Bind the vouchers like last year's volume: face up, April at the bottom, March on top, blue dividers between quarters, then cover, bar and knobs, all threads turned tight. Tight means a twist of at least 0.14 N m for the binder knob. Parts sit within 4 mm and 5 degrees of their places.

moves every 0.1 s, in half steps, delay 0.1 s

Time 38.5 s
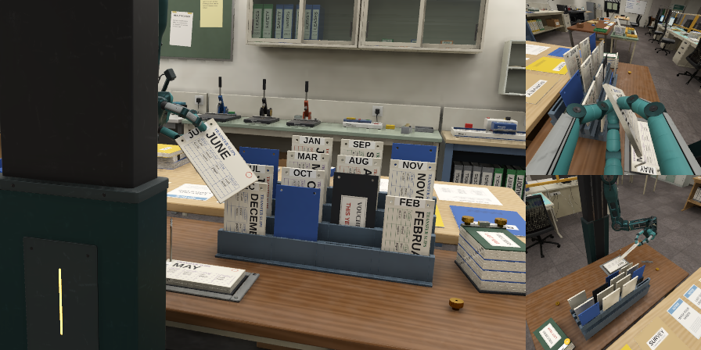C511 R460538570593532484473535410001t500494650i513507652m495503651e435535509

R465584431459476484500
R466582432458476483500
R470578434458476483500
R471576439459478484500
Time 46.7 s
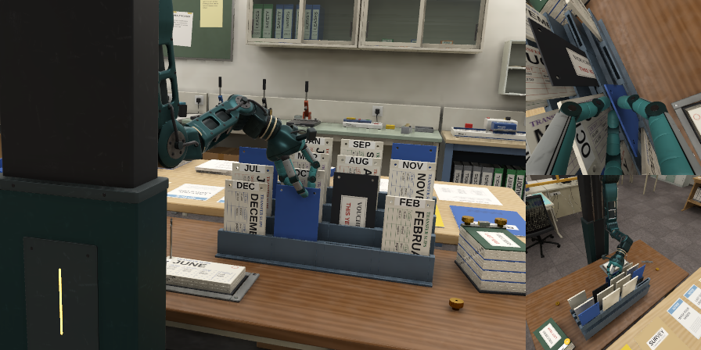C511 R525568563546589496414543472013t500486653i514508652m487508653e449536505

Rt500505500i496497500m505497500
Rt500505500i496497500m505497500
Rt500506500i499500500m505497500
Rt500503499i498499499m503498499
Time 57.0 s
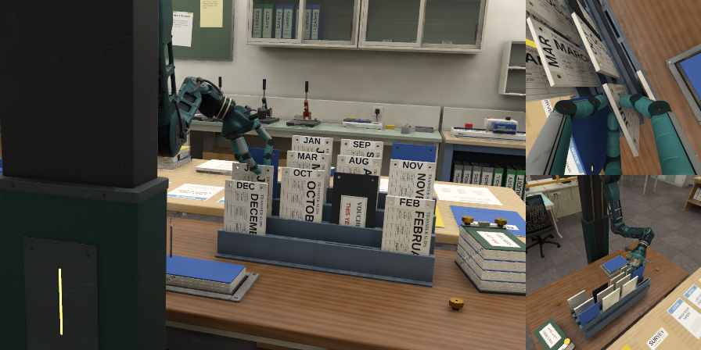C511 R497559584546589496414543472021t500481652i517510652m484510653e446533518

Rt500504500i496498500m505497499
Rt500504500i496498500m505497499
Rt500504500i498499500m505497500
Rt500504500i501500500m499500500
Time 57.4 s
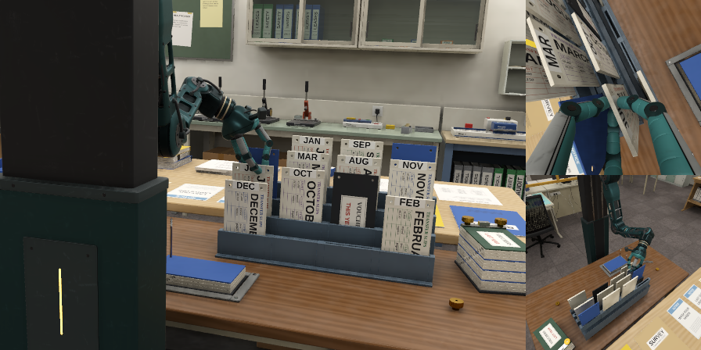C511 R497559584546589496414543472011t500486652i513508653m489506653e446533518

Rt500505500
Rt500505500
Rt500505500
Rt500501499i497498498m502499499
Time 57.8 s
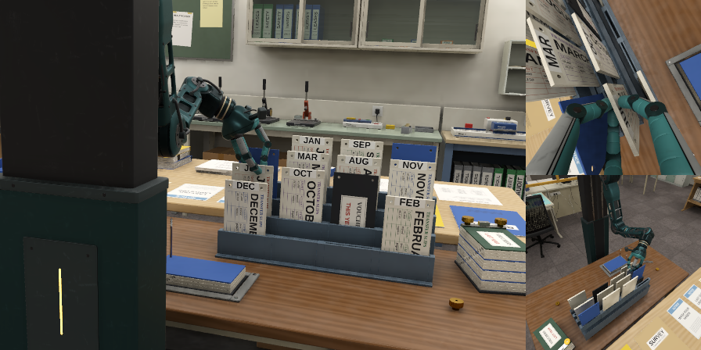C511 R497559584546589496414543472009t500491653i515509653m489507653e446533518

Rt500508494i486492492m512493493
Rt500516489i476486485m522487485
Rt500522486i471483479m526485480
Rt500520487
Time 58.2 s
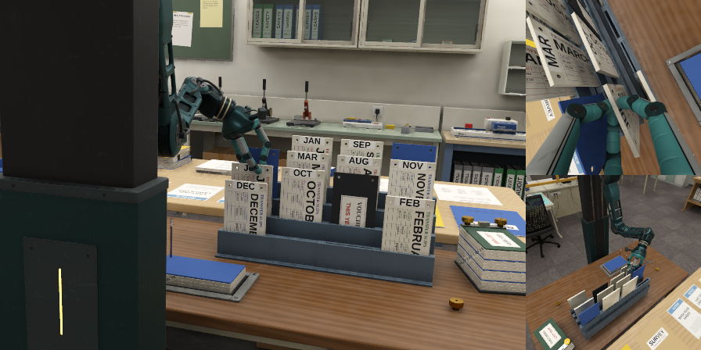C511 R497559584546589496414543472002t500494651i513507652m494504650e446533518

hold
R500490500
R500474500
R500454500
R500438500
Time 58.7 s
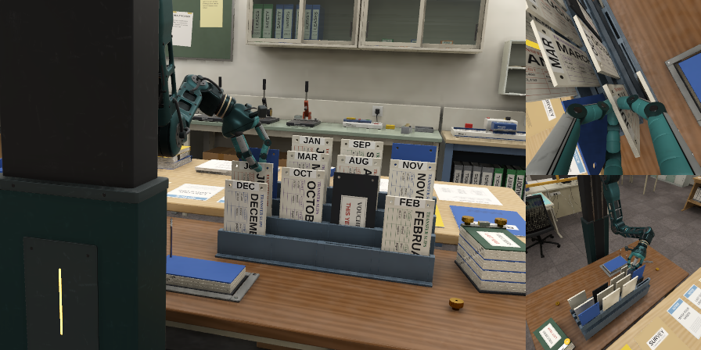C511 R497557584546589496414543472001t500494651i513507652m494503650e446533519

R498424501
R496412501499500498500
R483400498495496494500
R465392495491494489500
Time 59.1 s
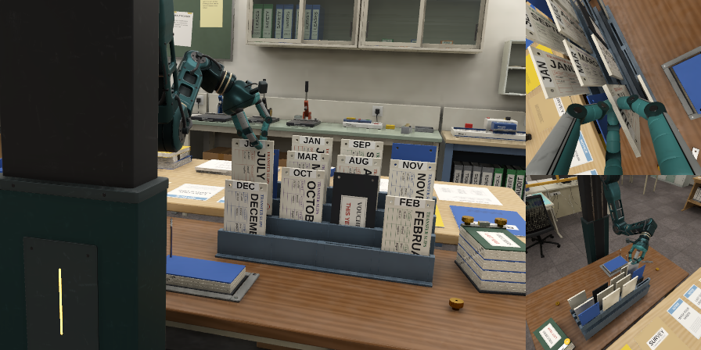C511 R497541584546589496414543472001t500494651i513507652m494503650e447531525

R444394488483490483500
R426408478477486475500
R417444470472482471500
R419490463468478469500
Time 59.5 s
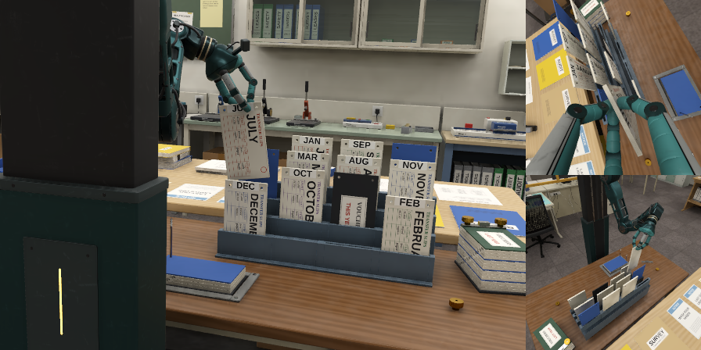C511 R486519581557581491423550460001t500494651i513507652m494503650e441528532

R429528457464476468500
R441552455462476469500
R450566453463476473500
R454572452463476476500
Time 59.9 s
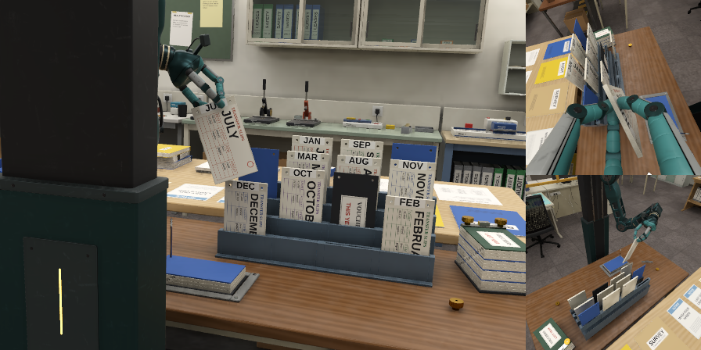C511 R471522573576563485444552436001t500494651i513507652m494503650e435532519

R458574451463476476500
R460574450461474477500
R463574450460474479500
R464574452460476479500
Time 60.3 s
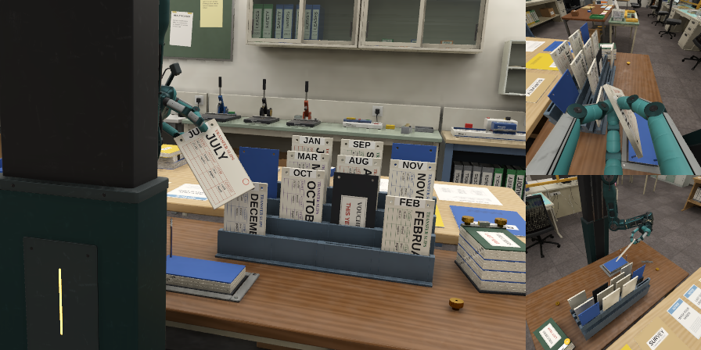C511 R462537562589543486467540414001t500494651i513507652m494503650e439536501

R467576452460476479500
R468576454461476480500
R469574455459476481500
R472574456459478481500
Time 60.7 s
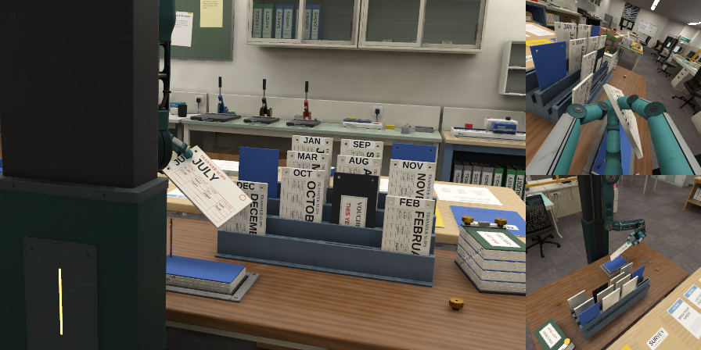C511 R455552552597524494490516402001t500494651i513507652m494503650e444536493

R473572457458478483500
R474568462458478483500
R479562468458478483500
R484554474459482487500
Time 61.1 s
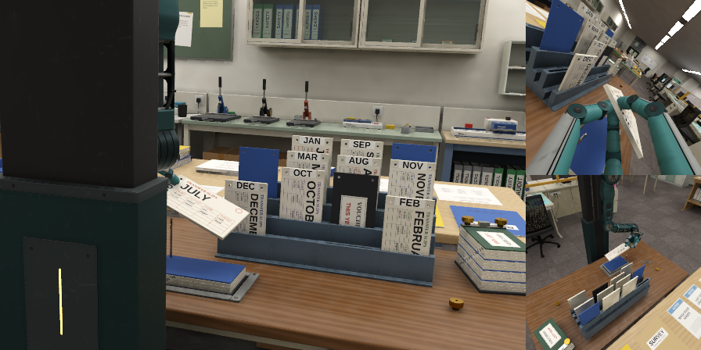C511 R449567544599509507508486401001t500494651i513507652m494503650e447536492

R488548482463484489500
R492544491468488492500
R497540497476492496500
R500538500486496498500
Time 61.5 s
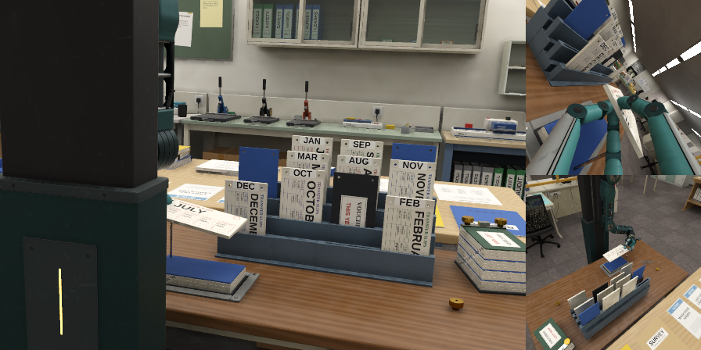C511 R446578540598502518517459410001t500494651i513507652m494503650e446536493

R498530501493498498500
R500514500497500500500
hold
hold
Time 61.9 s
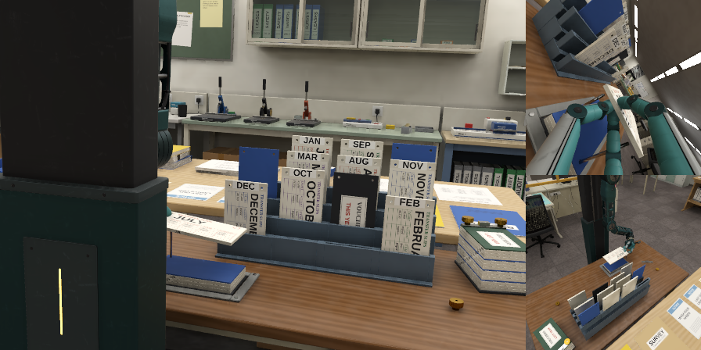C511 R446584540598502520518453414001t500494651i513507652m494503650e444536494

hold
R500502503499498498500
R498504504
R498506504499498498500
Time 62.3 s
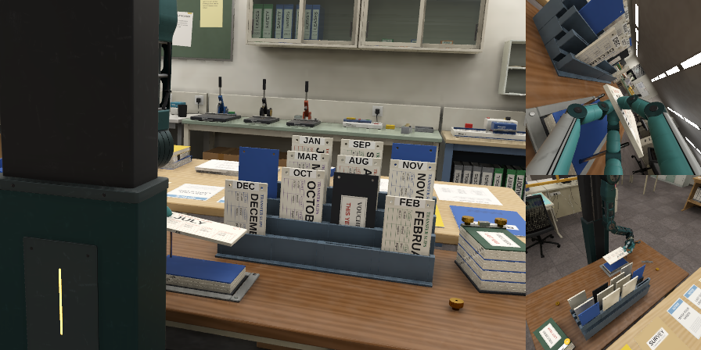C511 R446584540598502520519453414001t500494651i513507652m494503650e444536494

R500508503
R500510500501500502500
R500510500502500506500
hold
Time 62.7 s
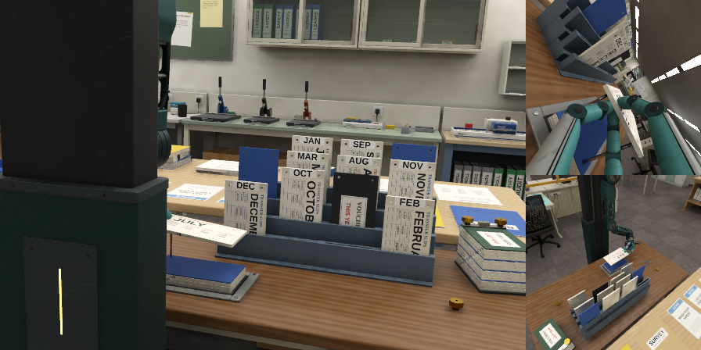C511 R446586541598502521520453414001t500494651i513507652m494503650e443536495

R500502500500500503500
hold
hold
R500514500500500500500
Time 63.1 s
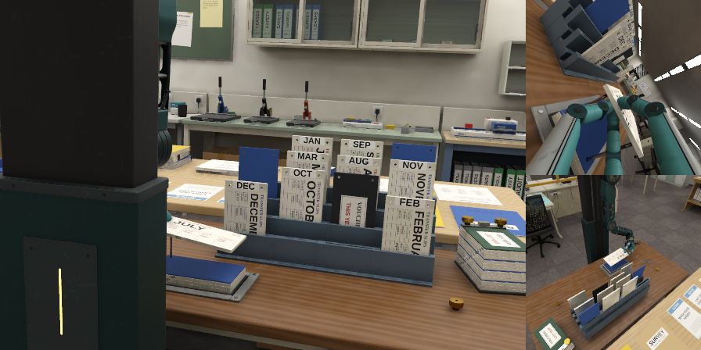C511 R446587541598505521521454414001t500494651i513507652m494503650e443536494

R500528500
R500538500501500502500
R500546500501500504500
R500548500
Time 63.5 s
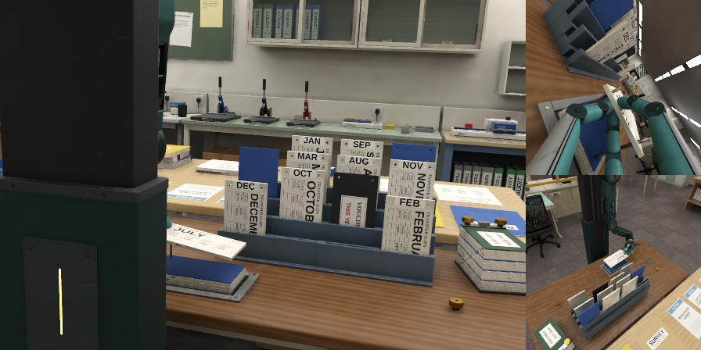C511 R446592541598506521521454414001t500494651i513507652m494503650e439536496

R500544500501500504500
R500532500502500509500
R500518500502500512500
R500510500503500513500
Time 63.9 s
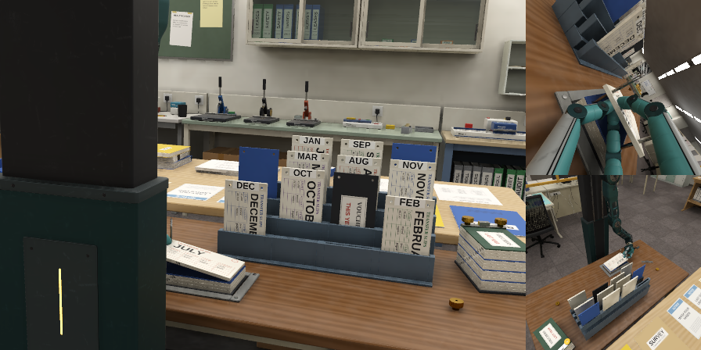C511 R446601541597509521523456413001t500494651i513507652m494503650e432535499

R500504500503500513500m522487482
R500504500502500509500
hold
hold
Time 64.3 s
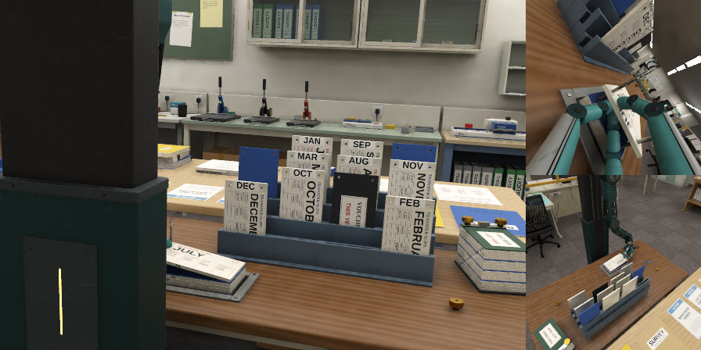C511 R446602541596516521526459413001t500494651i513507652m495503649e436536497

R488502504503500503500t500517489i474485482m519489485
R475500507504500505500t500505495i485492491m508496494
R457488517506500508500t500491500i499499498m494504501
R444470527509502511500t500487502i504502500m488507503
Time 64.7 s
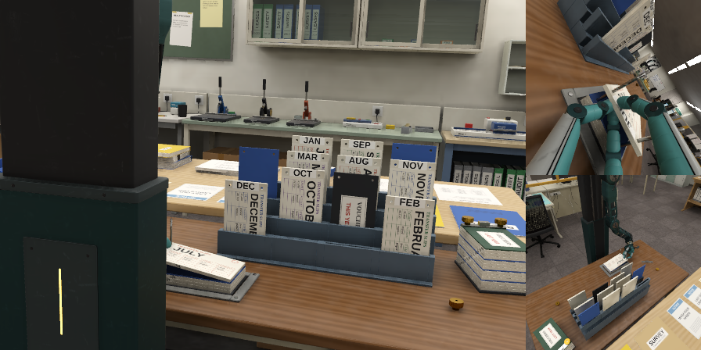C511 R445602541596518521526460412002t500494651i513508652m494503650e435536497

R457446539515510516500t500488503i505503501m489506503
R489428547523520520500t500493502
R532418549530526522500m497502501
R566416550535530521500
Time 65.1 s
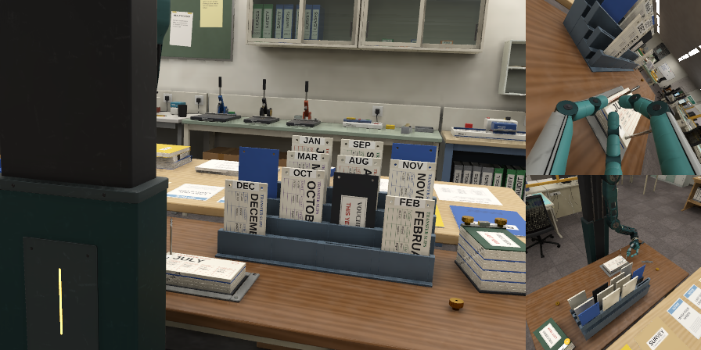C511 R437592549595527516524473407021t500481653i516509652m483510652e436536498

R590418545536532520500
R601422542536532520500
R608426539537532517500
R613430535535532515500
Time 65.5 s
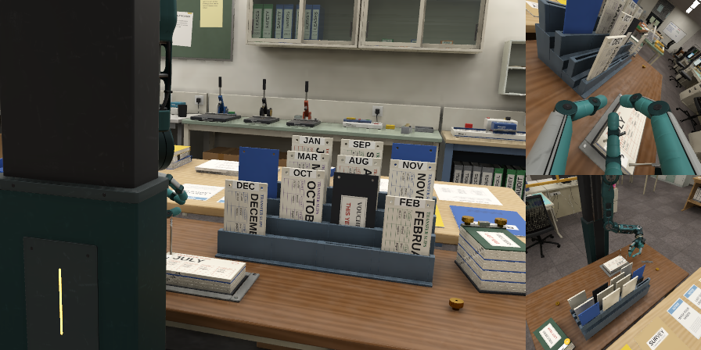C511 R454575558591541502503500400023t500480653i517510653m483510653e445536492

R618432531534530516500
R621434529534530516500
R619436527533530515500
R619440527533530515500
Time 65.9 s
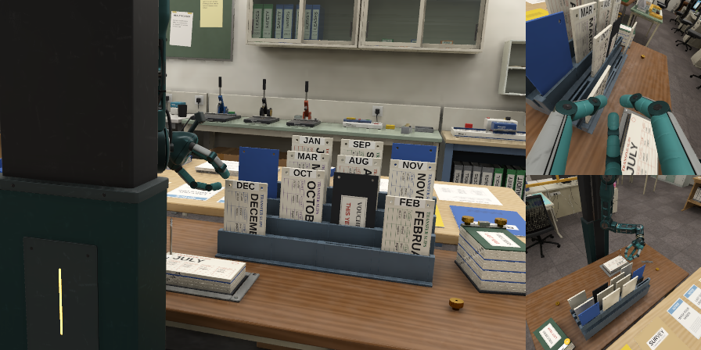C511 R478561565584553493477523405023t500480653i517510653m483510653e444536490

R621442526533530515500
R624442526533530515500
R625444525531528516500
R627446524529528517500
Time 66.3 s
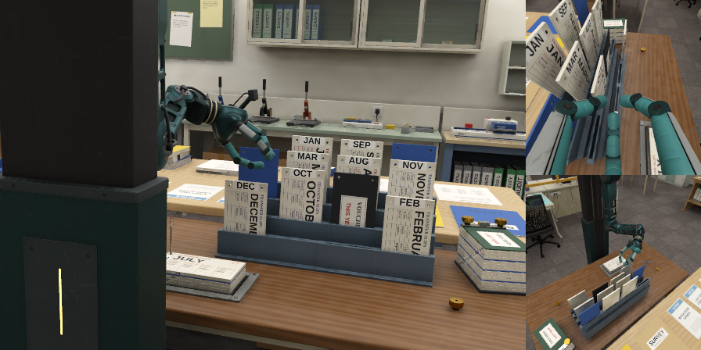C511 R503549571574566488453539421023t500480653i517510653m483510653e444536500

R628448523529528517500
R629452520529528517500
R630458518529528517500
R630466518528528519500
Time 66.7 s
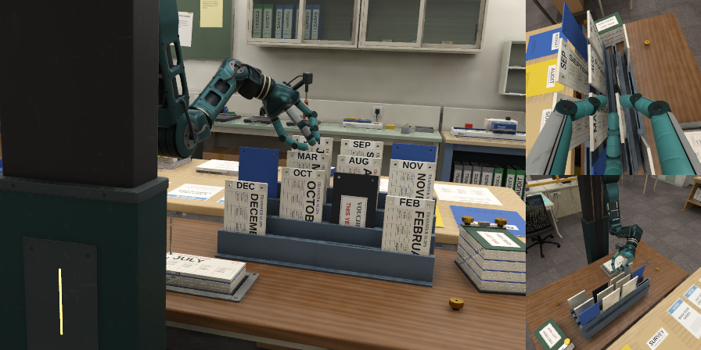C511 R530539575562578489432546443023t500480653i517510653m483510653e455532519

R623488516526526520500
R611512513524522517500
R582538509517516512500
R548554505511510507500
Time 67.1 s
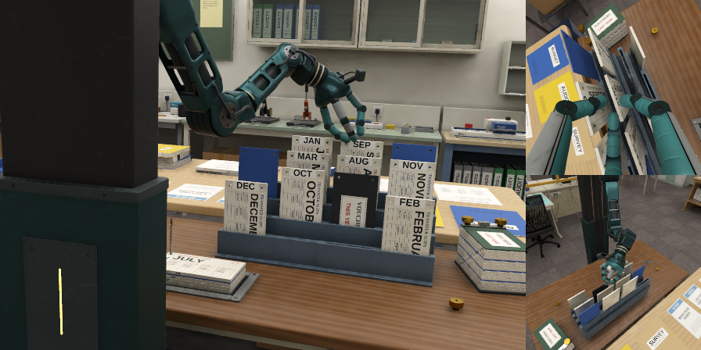C511 R556536579549587494417544466023t500480653i517510653m483510653e474522531

R520556502507504502500
R504548502
R498538501
R498528501
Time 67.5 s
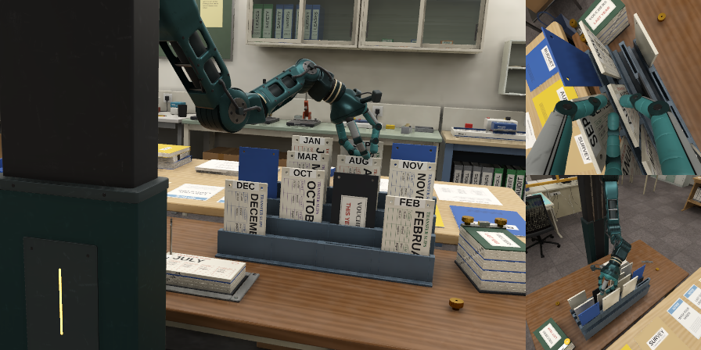C511 R562547580546589496414543472023t500480653i517510653m483510653e477521530

R500516500
hold
hold
hold
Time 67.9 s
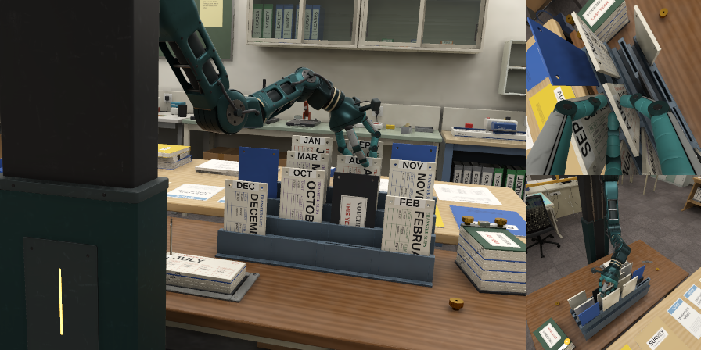C511 R562551580546589497414543472023t500480653i517510653m483510653e476521530

Rt500505500i495497500m505497500
hold
Rt500506500
Rt500506500i495497500m505497500
Rt500505500i495497500m505497500
